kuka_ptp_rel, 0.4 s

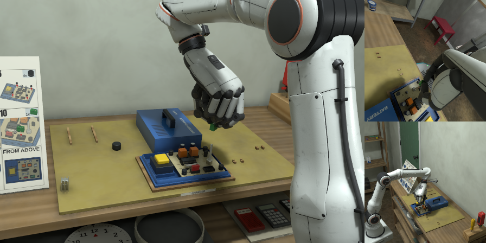R joints 6 17 85 -70 138 97, 507 -129 949, 4 1 -100, -92 -39 -4, 0, tips 25 52 154, 26 80 157, 9 64 89, -14 61 80, -31 59 72. Torso joints 346. Base. Camera -108 389 1310, 75 -52 -41, -53 -84 9

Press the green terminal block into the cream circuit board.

PTP_REL {A1 2.78, A2 -0.68, A3 6.57, A4 16.25, A5 -5.33, A6 25.36}
